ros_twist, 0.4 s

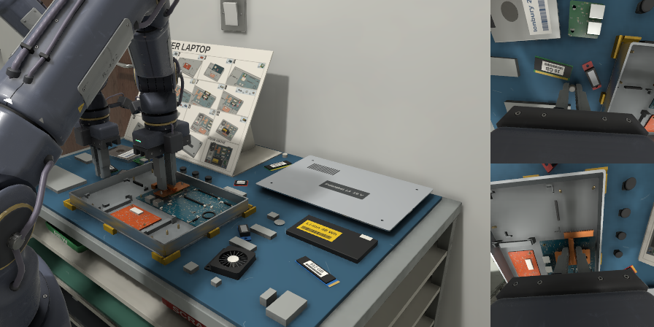R 489 26 40, 0 0 -100, 100 -1 0, 14. L 456 216 23, 0 -1 -100, -1 -100 1, 12. Base. Camera -39 -652 431, 70 61 -39, 65 -76 -2

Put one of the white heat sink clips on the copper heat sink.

right_twist: {linear: {x: 0.015, y: -0.013, z: 0.097}, angular: {x: 0.02, y: -0.03, z: -0.22}}
right_gripper: {position: 0.014}
left_twist: {linear: {x: 0.000, y: 0.000, z: 0.030}, angular: {x: 0.00, y: 0.00, z: 0.00}}
left_gripper: {position: 0.009}
cmd_vel: {linear: {x: 0.000, y: 0.000}, angular: {z: 0.000}}
